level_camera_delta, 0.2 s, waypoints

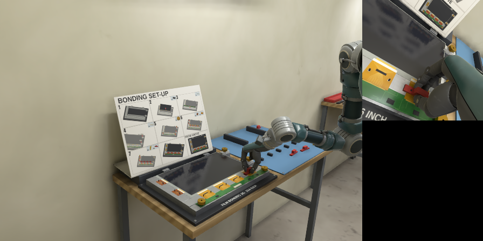R 268 521 1036, -4 100 2, -62 -4 78, 6, tips 15 35 123, 23 56 125, 7 57 124, -10 42 56, -22 42 50. Base. Camera 565, 0 30 95, 100 -1 0

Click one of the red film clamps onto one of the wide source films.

R501507500499498497494t503523491i498489496m499490495r500499500l501499500 B500500500
